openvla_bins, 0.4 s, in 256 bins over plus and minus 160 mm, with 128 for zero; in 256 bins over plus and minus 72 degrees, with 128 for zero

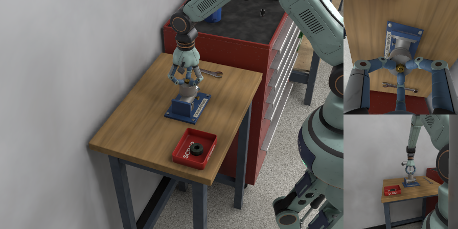R 55 -113 1556, 5 75 66, -75 -41 53, 24, tips 0 -20 132, 17 10 133, -17 10 133. Base. Camera 1054, -5 -75 -66

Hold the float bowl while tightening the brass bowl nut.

128 128 128 126 92 97 25 128 132 129 125 126 128 131 126 128 128 128 128
